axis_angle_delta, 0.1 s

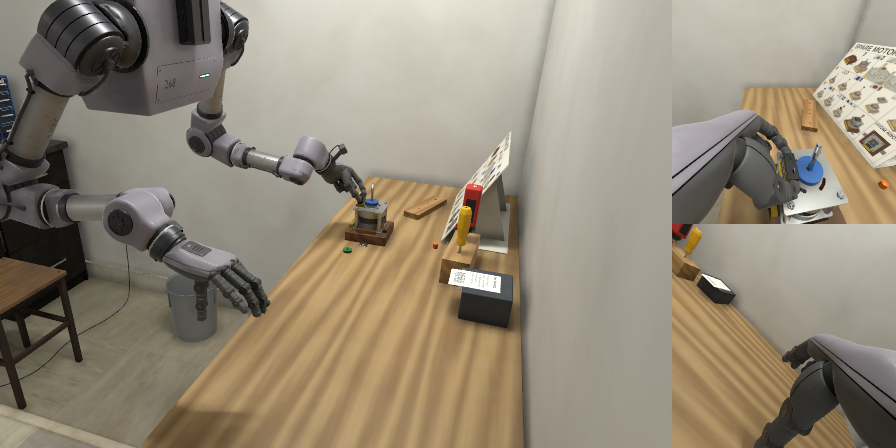R 322 -292 177, 35 -8 -93, 93 13 34, 96, tips 15 -12 123, 26 105 124, 5 106 125, -16 106 122, -40 102 103. L 345 441 126, 62 1 -78, 10 -99 6, 19, tips 14 -23 124, 22 -69 125, 5 -45 63, -12 -43 56, -28 -40 51. Base. Camera 698 -911 658, -27 87 -41, 95 31 3

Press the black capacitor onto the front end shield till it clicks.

right position: 0.0 0.0 0.0
left position: -0.2 0.0 -0.3; rotation: -0.53 -0.48 0.70 0.3; gripper: 0.4; thumb: 0.2 -1.8 -0.4; index: -0.1 1.3 -0.3; middle: 0.0 0.0 0.0; ring: 0.0 -0.1 -0.1; little: 0.0 0.0 -0.1
base: 0.0 0.0 0.0
